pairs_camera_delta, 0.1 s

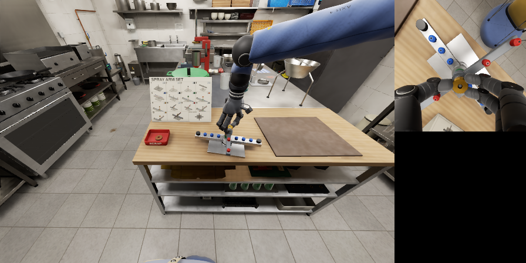R 167 -15 682, 0 76 65, -78 40 -48, 20, tips 0 -25 159, 15 17 160, -15 19 160. Base. Camera 1411, 0 -76 -65

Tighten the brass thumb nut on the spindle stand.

position x=-1 y=-2 z=+1 rotation rx=+0.0 ry=+18.9 rz=+15.6 grip=-15 thumb thumb_x=+0 thumb_y=+9 thumb_z=-4 index index_x=+0 index_y=-7 index_z=-3 middle middle_x=+0 middle_y=-9 middle_z=-4 | base forward=+0 left=+0 turn_left=+0.0
